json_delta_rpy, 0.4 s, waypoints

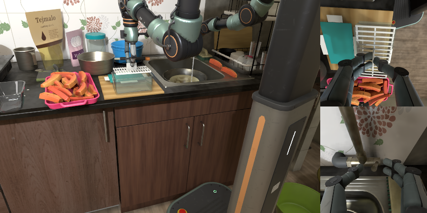R 751 -411 939, 85 -23 -48, -26 -96 0, 43, tips 0 -31 145, 12 29 146, -12 29 146. L 436 216 951, 0 0 -100, -95 30 0, 0, tips 0 7 145, 12 -9 146, -12 -9 146. Base. Camera -399 689 1238, 71 -54 -46, -59 -81 3

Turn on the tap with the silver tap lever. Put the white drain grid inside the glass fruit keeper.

{"right": {"position": {"x": -74.2, "y": 17.0, "z": -10.0}, "thumb": {"thumb_x": 0.0, "thumb_y": -0.1, "thumb_z": -0.3}, "index": {"index_x": 0.0, "index_y": 0.1, "index_z": -0.3}, "middle": {"middle_x": 0.0, "middle_y": -0.2, "middle_z": 0.1}}, "left": {"position": {"x": 0.0, "y": 0.0, "z": -20.0}, "thumb": {"thumb_x": 0.0, "thumb_y": -14.0, "thumb_z": -7.0}, "index": {"index_x": 0.0, "index_y": 13.0, "index_z": -6.0}, "middle": {"middle_x": 0.0, "middle_y": 13.0, "middle_z": -6.0}}, "base": {"forward": -0.5, "left": 0.7, "turn_left": 0.0}}
